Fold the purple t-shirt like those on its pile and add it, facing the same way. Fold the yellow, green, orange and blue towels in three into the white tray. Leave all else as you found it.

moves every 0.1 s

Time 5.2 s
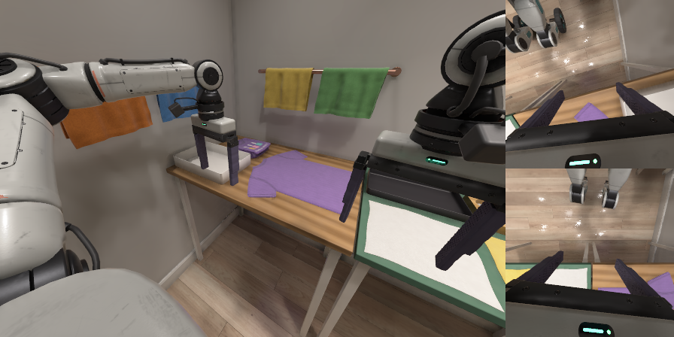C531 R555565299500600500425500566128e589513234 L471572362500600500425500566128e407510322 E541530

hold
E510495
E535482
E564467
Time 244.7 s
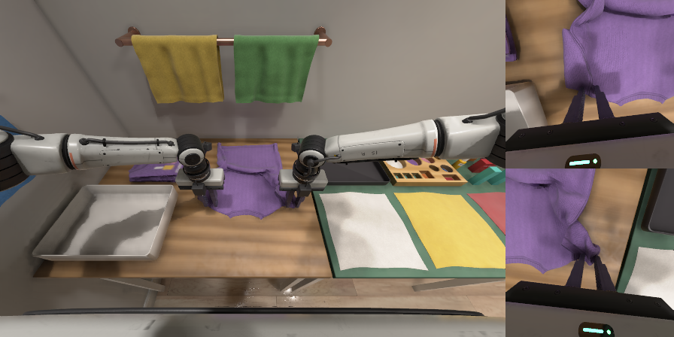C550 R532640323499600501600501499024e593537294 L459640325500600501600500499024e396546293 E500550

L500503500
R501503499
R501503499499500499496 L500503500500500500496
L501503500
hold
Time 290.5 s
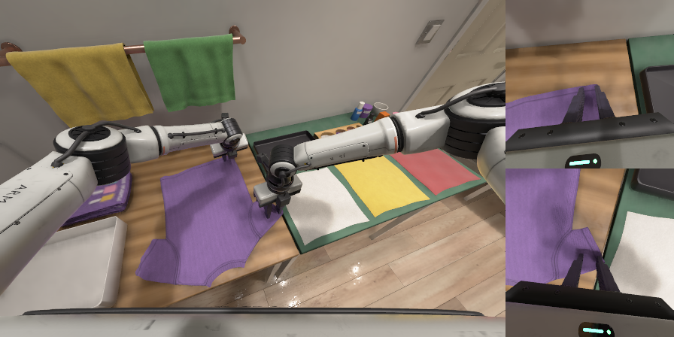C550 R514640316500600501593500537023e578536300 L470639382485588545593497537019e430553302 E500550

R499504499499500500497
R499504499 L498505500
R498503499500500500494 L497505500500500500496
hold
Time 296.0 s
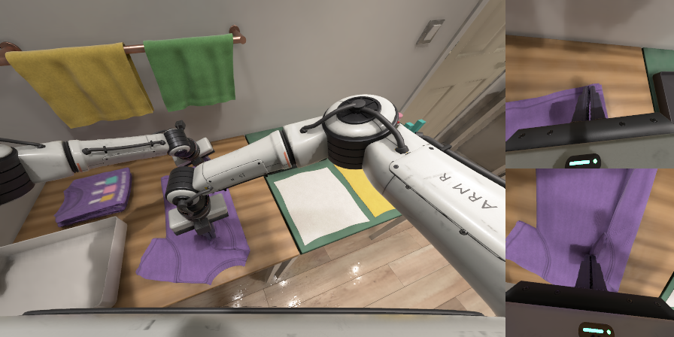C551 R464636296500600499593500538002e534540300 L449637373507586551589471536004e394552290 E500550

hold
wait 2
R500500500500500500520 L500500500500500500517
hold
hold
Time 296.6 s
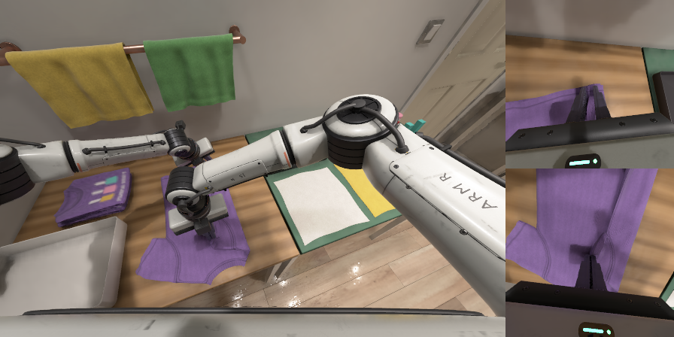C551 R464636296500600499593500538009e534540300 L450637373507586551589471536021e394552290 E500550

hold
hold
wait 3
L500500500500500501497
R499501500500500502497 L499499500499500503500
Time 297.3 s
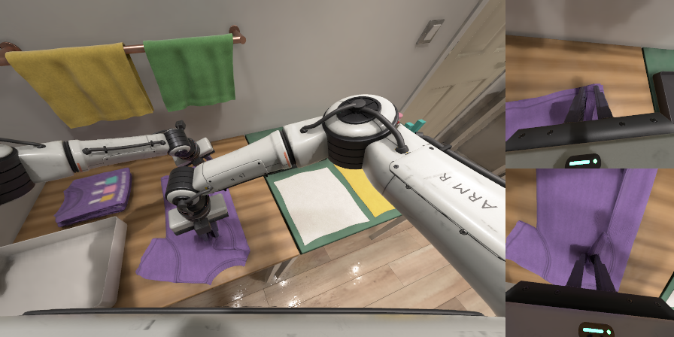C551 R464636296500600499593500538022e534540300 L449637373507586551589472536021e394552290 E500550

R497501501500500504500 L499499500499500505500
R494501500499500505500 L496499499498500506510
R492501498498500506510 L493500497498499506505
R489501496498500507505 L490501496498499506500
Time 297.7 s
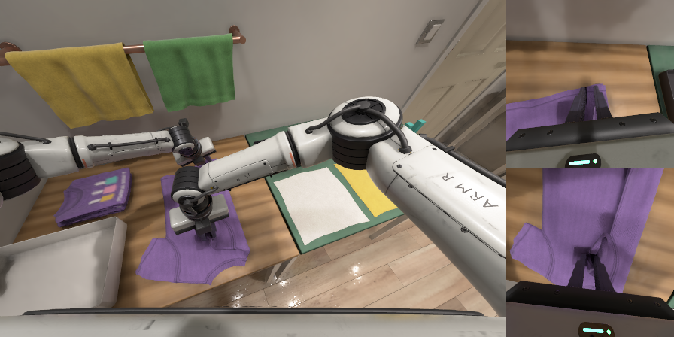C551 R462637295492600498592508537019e537542300 L448636373499587549591480537029e397551292 E500550

R486500496497500507500 L489501495498500506500
R484500495497500507500 L488500495498500506500
R484500495498500507500 L487500495498500506500
R484500494498500507500 L487500495498500506500
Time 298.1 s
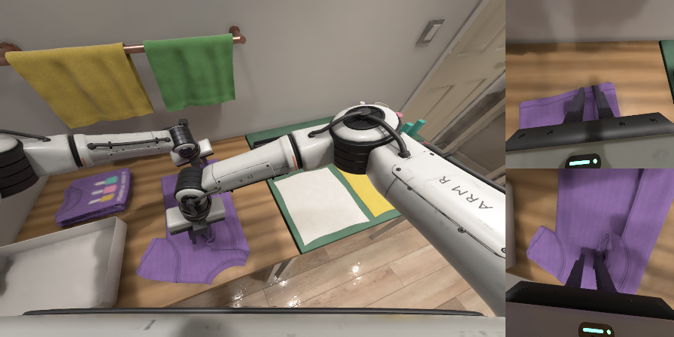C551 R455637293482598494591519537024e538545300 L442636371491588547592490537024e397549292 E500550

R485500494498500507500e499503500 L488500495498500505500
R488499496499500505500e500501500 L490500495498500504500e499494501
R492498497499500504500e501503500 L491498496498500503500
R495494498499500503500 L493494497
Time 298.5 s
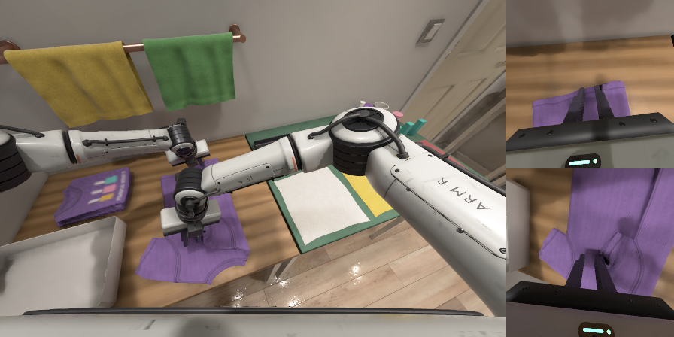C551 R450636291474596492589527536024e538545300 L438635369486589544593497537024e396547292 E500550

R497490499499500502500 L494492496499500500500
R498487499 L495489497498500499500
R499485500500500501500 L497487497
R499484500500500501500 L498487497499500500500
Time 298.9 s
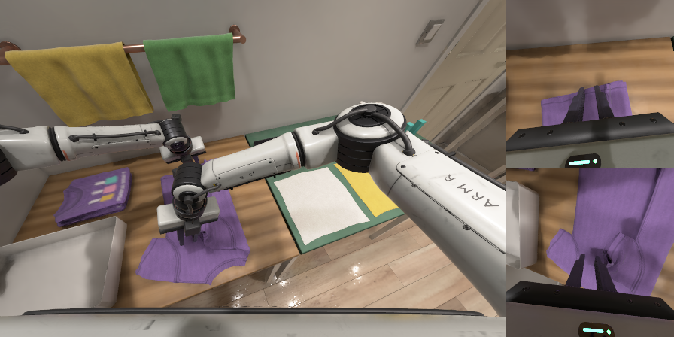C551 R449631291471595491588530536024e539543301 L436631367486590542593497537024e393544291 E500550

R499486500499500501500 L498488498499500500500
R499492500 L499493499
R500498500
hold
hold
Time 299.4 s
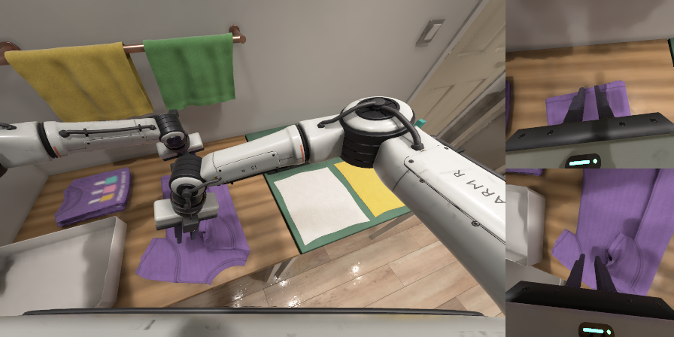C551 R448627291471595490588531536024e540542301 L435628367486590542593497537024e392543290 E500550

R506490502501500498503 L500495499499500500497
R512481505502500496506 L500491497499500500496
R516481506502500495500 L500490497499500500500
R518486508502501495500 L500492496
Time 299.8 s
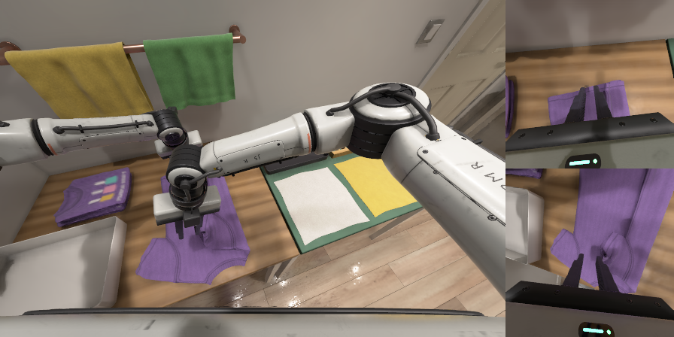C551 R453620293475597493589526536030e542536302 L435625366486590541593497537020e391541290 E500550

R520490509502502496500 L501494496499500499500
R523493510502503497500 L501495496498500499500
R527494512502504497500 L502496496
R530495513502505496500 L502496495499500500497
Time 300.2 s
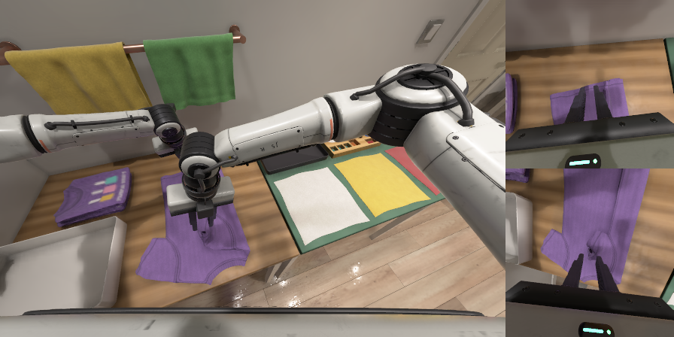C551 R462617296479598497592521534030e549531303 L435622364487591539593497537020e391540289 E500550

R531495514503505496500 L502496494499501500500
R532496515503504496500 L502497494499501500496
R533496517503504496500 L503498493498500500500
R534497518503505496500 L503498493
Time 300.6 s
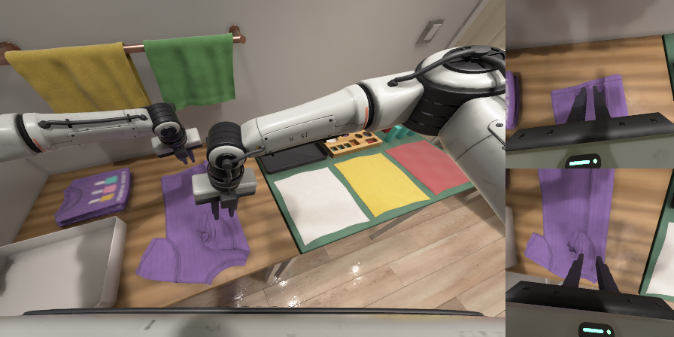C551 R476615303485599502595514528030e560527303 L436621361488592537593498536016e390539289 E500550

R533498518503505495500 L504498491499500500500
R531499518503505495500e517491497 L504499489498501499497
R529500521504506497500e517491496 L506499488497501499500
R528500524504507498500 L508500485495500499500
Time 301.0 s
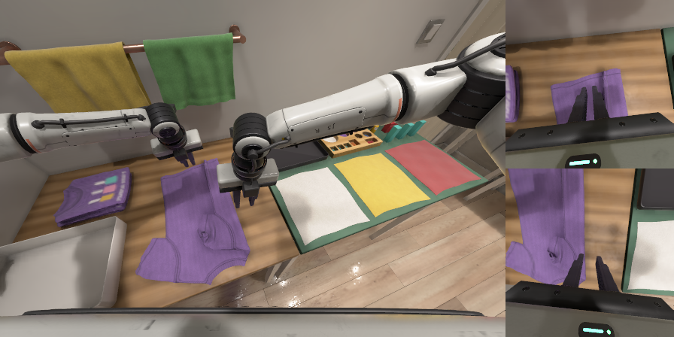C551 R492614313492599509598507519030e569523301 L439620356489593535593498536013e389538288 E500550

R526500528504507497500 L511500480495500498500
R525499533505507497500 L514500477495501498496
R522499536505507498500 L515500473494501498500
R520500539505507498500 L518500470494500498500
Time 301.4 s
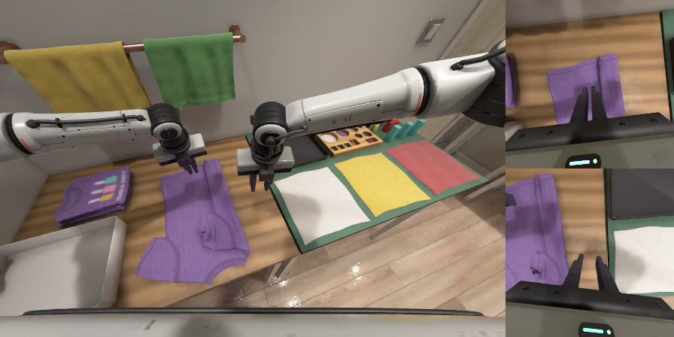C551 R503613327496599517600502509030e575522300 L444620346492596527594498535008e389538288 E500550

R518501538505507498500 L519501469494500499500e504498503
R515500537505507498500 L519501469494501499500e505497504
R510499534505507498500 L518500469494501498500e504497503
R507500530505507498500 L518500469494500498503e502499502
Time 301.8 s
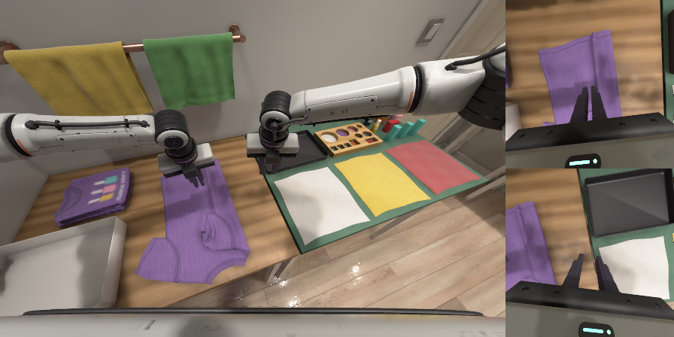C551 R510614343501597523600499498030e574523300 L453620332494598519594499534008e390537289 E500550

R504500528506507499500 L518501469494501498503
R502501526506506499500 L519503467494501498503
R500502526506505499500 L519505466494501498503
R499503524505505499500 L519507467494501499495
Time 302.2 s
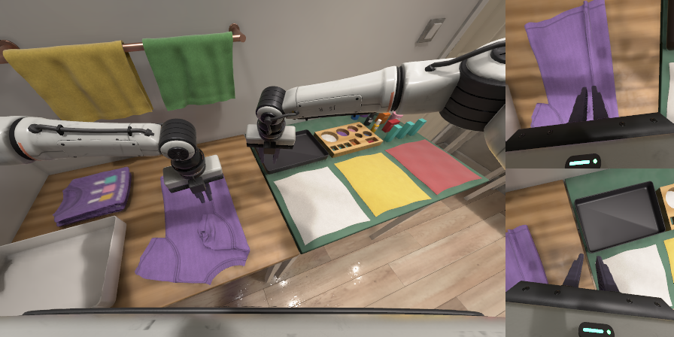C551 R511614355506595531599498488030e570524301 L461621317497599511594500533011e392538291 E500550

R499503522505505499500 L518509469494501499500
R499503520505505499500e486501502 L516510471495501498489
R499503517505505499500 L513510475495501498500
R499502514505505499500 L510512481495501498500
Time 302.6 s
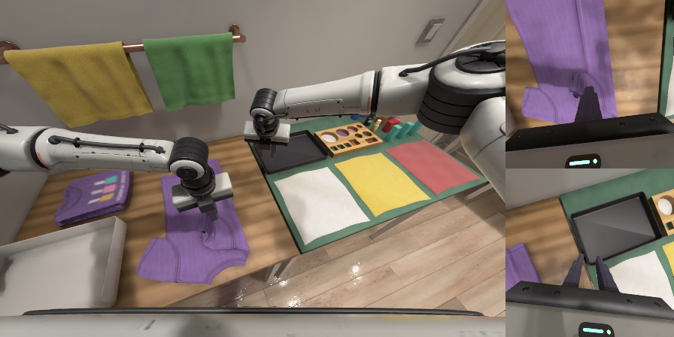C551 R511616364510592537598497480030e563526302 L468625305499600503595500532000e396542293 E500550

R500503511504503500500 L507515486
R501503509503502500500 L504519490
R501503506 L503523492
R500502505501501499500 L502524495
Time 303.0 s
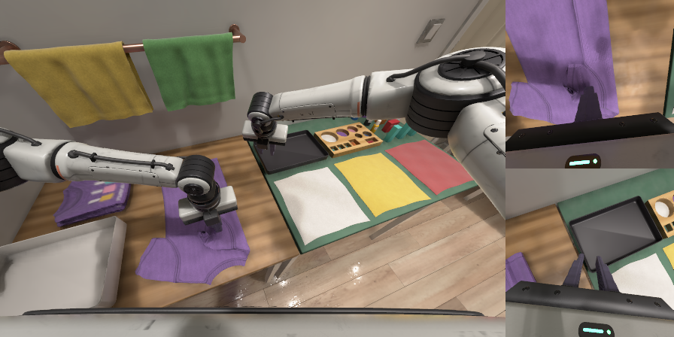C551 R511617368512591540597498476030e561528303 L470634299500600500595500531000e398548293 E500550

R500502503 L501515498
hold
hold
L500500500
hold
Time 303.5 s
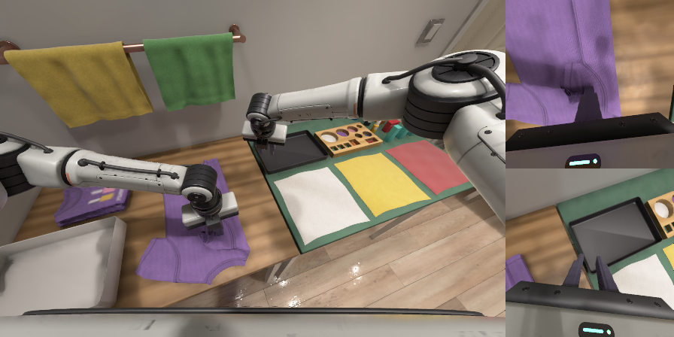C551 R511617369513591540597497476030e560529303 L471638299500600500595500531000e398550293 E500550

L500502500
L500503500
L500503500
L500503500499500500512
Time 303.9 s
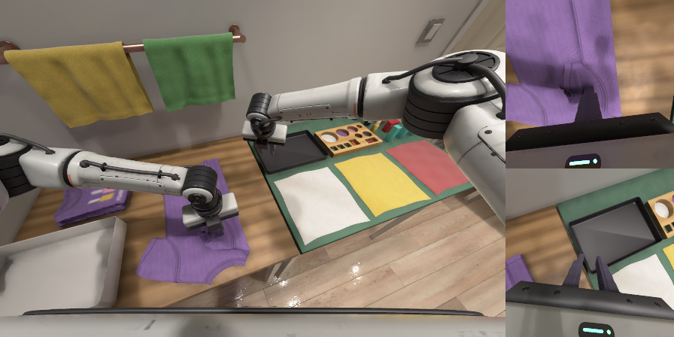C551 R511617369513591540597497476030e560529303 L470639299500600500595500531000e399550293 E500550

hold
hold
hold
hold
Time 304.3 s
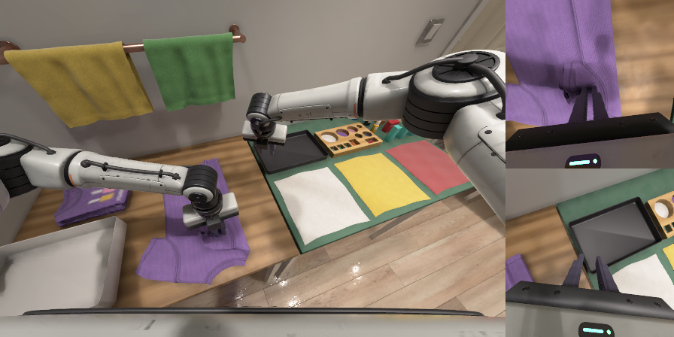C551 R511617369513591540597497476030e560529303 L471639299500600499595500531011e399550293 E500550

hold
L500501499500500500509
L498501499
L495501498500500500510
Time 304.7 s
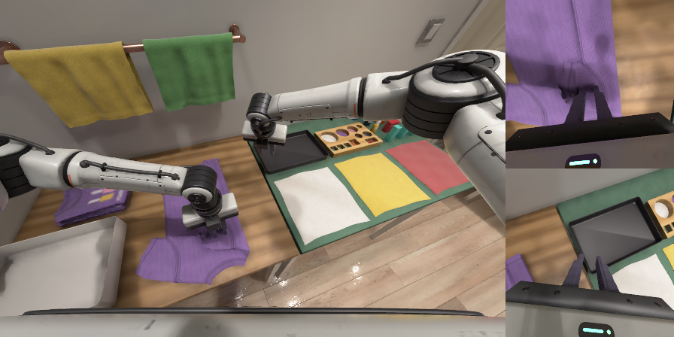C551 R511617369513591540597497476030e560529303 L470639299500600499595500531029e398550293 E500550

L494501498500500501500
L494501498500500501510
L494501498
L494501499500500501510
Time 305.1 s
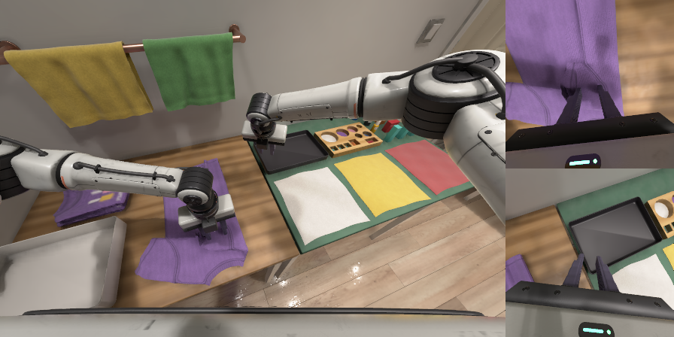C551 R511617369513591540597497476030e560529303 L468639298499600500595501531048e396550292 E500550

L494501498
L494501498499500501510
L494501498
L494501499500500500510
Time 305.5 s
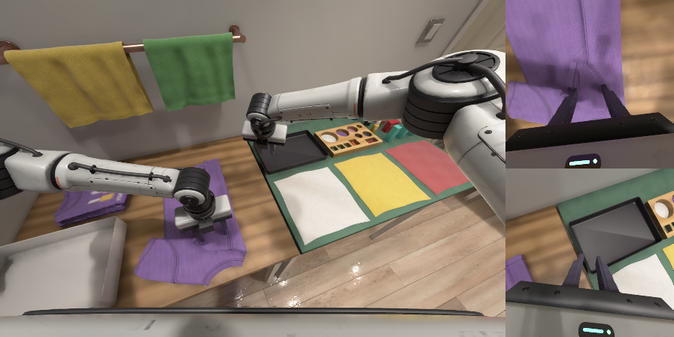C551 R511617369513591540597497476030e560529303 L465639297498600499595502531068e395550291 E500550

L494501498
L494500498500500501509
L494500498
L495501498499500501510
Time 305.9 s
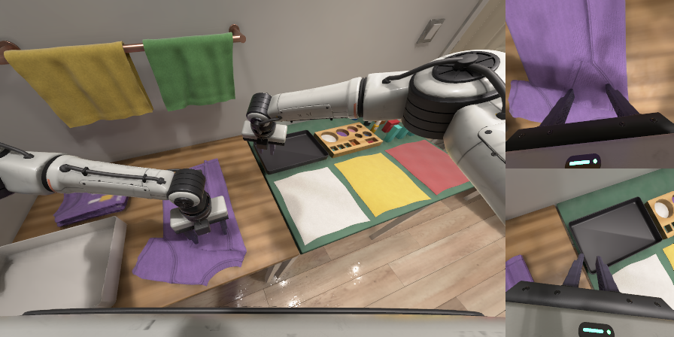C551 R511617369513591540597497476030e560529303 L463639296498600499595502531087e393549290 E500550

L495501498
L495500498
L494501498500500501500
L495501499
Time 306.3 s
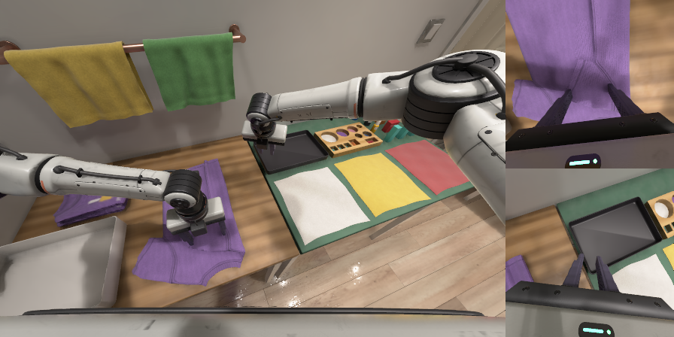C551 R511617369513591540597497476030e560529303 L461639296497600499595503531088e391549289 E500550

L497500499
L498500499
L498497500
L497493499e500491501
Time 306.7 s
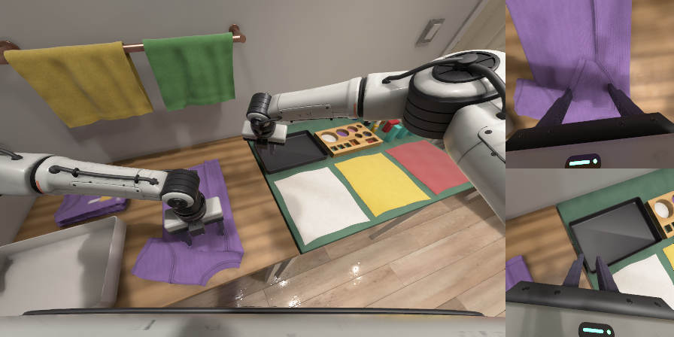C551 R511617369513591540597497476030e560529303 L460637295497600499595503531088e391549288 E500550

L498487499e500489501
L500482500e499491500
L500479501
L500480501
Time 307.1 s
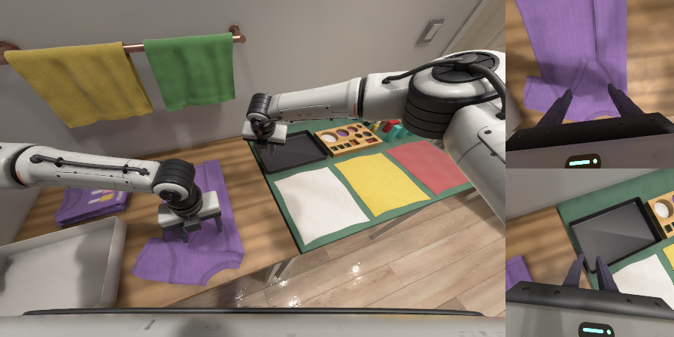C551 R511618369513591540597497476030e560529303 L460631295497600499595503531088e389544288 E500550

L500488500
hold
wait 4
L501500501
hold
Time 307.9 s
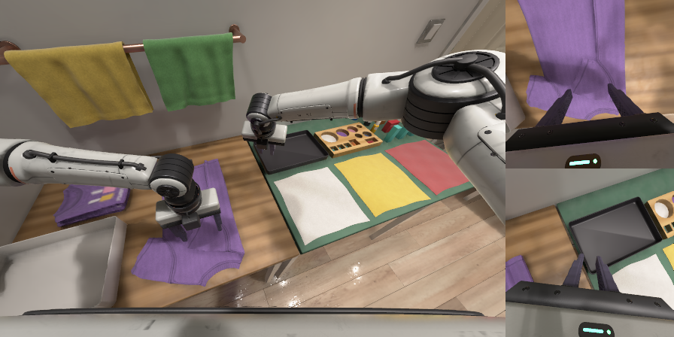C551 R511618369513591540597497476030e560529303 L460628295497600499595503531088e389543288 E500550

L500500500
hold
hold
L491496495499499500487
L482492491498498500471
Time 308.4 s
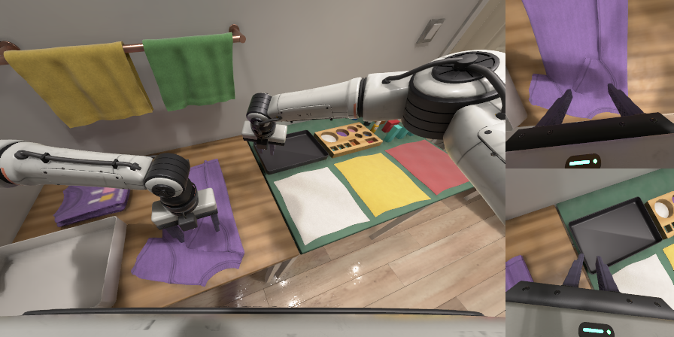C551 R511618369513591540597497476030e560529303 L457626294497600498595504532088e387542287 E500550

L476490488498498499500
L474491486497498499460
L472494485497498499464
L471496484497498500480
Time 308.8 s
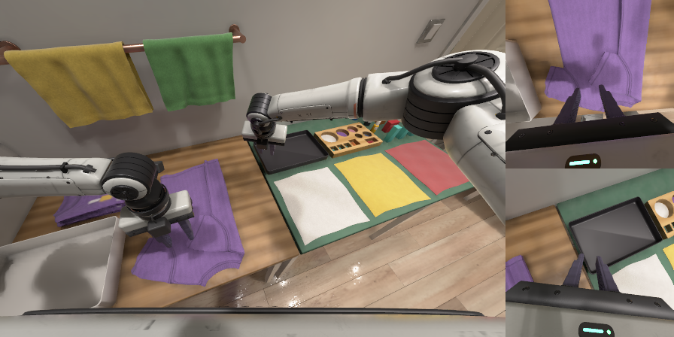C551 R511618369513591540597497476030e560529303 L445623288499600494594503535040e376540276 E500550

L471498484497498500500
L473499485498498500495
L475500485498498500500
L479500487
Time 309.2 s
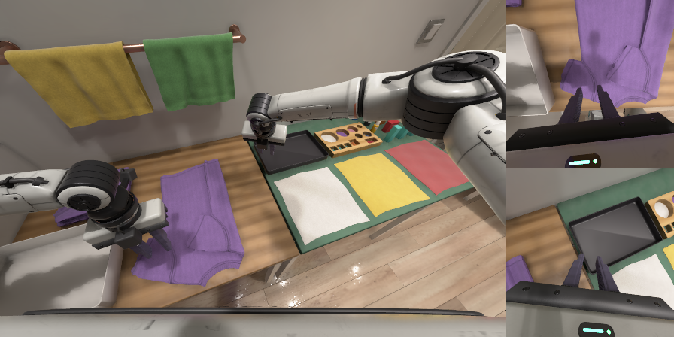C551 R511618369513591540597497476030e560529303 L433623281500600491593504538035e366539261 E500550

L488500493
L496500498
hold
hold
hold
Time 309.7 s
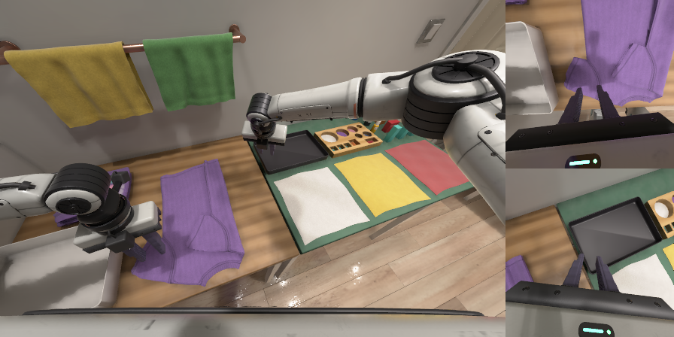C551 R511618369513591540597497476030e560529303 L431622280499600491593504538035e364539257 E500550

hold
R499500500 L501500501 B500500502
R498500500 B500500504
R497500500 L501500501 B500500505
R496500500500499500500 L501500502500501500500 B500500506
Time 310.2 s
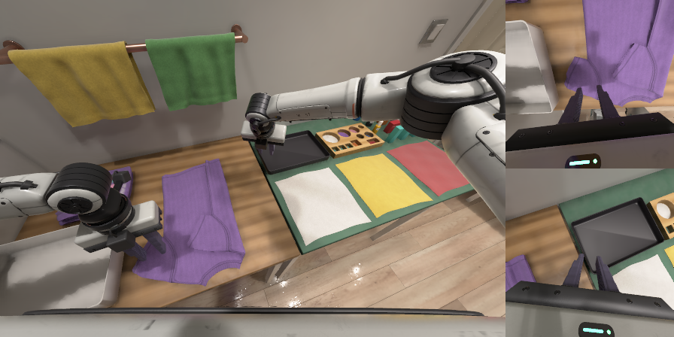C551 R510617369513591540597497476030e559529303 L432622280499600491593504538035e365539258 E500550

R497500500 L502500503 B500500508
R497500500 L503500503500501500500 B500500509
R497500500 L504500503500501500500 B500500510
R497500500500499500500 L504500504500502500500 B500500512
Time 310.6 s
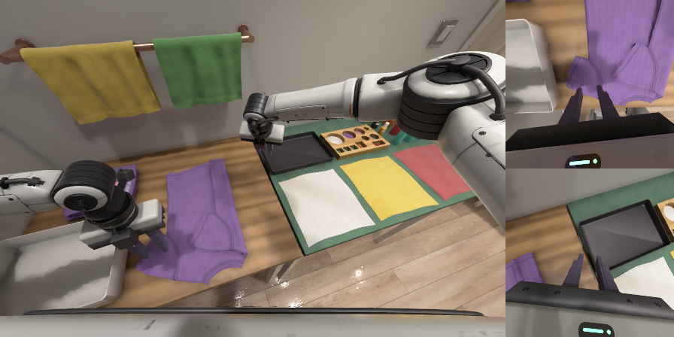C551 R509617369513591541597497476030e558529303 L433622281499600491593504536035e366539260 E500550

R497500501 L505500504500502500500 B500500513
R497500501 L505500505500502500500 B500500514
R497500500 L506500505500503500500 B500500515
R497500500 L507500506500503500500e505496511 B500500516
